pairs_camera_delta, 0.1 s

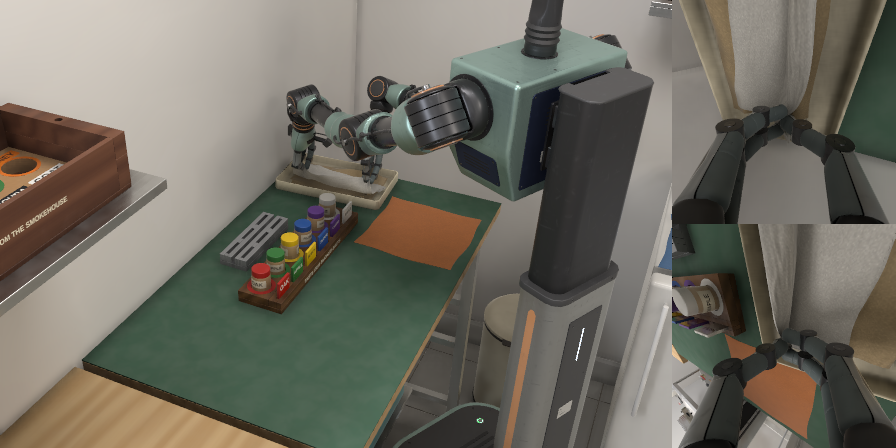R 83 -123 2142, -19 98 5, 34 2 94, 0, tips 0 -4 142, 12 6 145, -12 4 144. L -93 -162 2198, -5 63 78, -39 70 -60, 0, tips 0 4 142, 12 -4 145, -12 -6 145. Base. Camera 1106, 2 -84 -54

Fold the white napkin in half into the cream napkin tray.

R: position x=-3 y=+9 z=-1 rotation rx=-1.1 ry=+0.2 rz=+0.4 thumb thumb_x=+0 thumb_y=+15 thumb_z=-9 index index_x=+0 index_y=-15 index_z=-7 middle middle_x=+0 middle_y=-9 middle_z=-5 | L: position x=-2 y=+9 z=-1 rotation rx=-1.5 ry=-0.6 rz=+0.8 thumb thumb_x=+0 thumb_y=-16 thumb_z=-9 index index_x=+0 index_y=+13 index_z=-6 middle middle_x=+0 middle_y=+14 middle_z=-6 | base forward=+0 left=+0 turn_left=+0.0
